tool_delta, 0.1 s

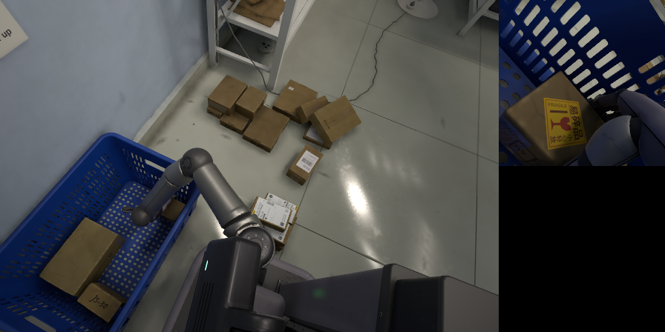R -248 1044 328, -2 100 0, 41 0 91, 81, tips 13 -13 102, 18 90 104, 3 83 105, -11 83 102. Base. Camera 1104, 9 89 45, 100 -10 0

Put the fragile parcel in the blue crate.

R500500509500500500491t499514504i500493502m500492500r500498500 B500500500
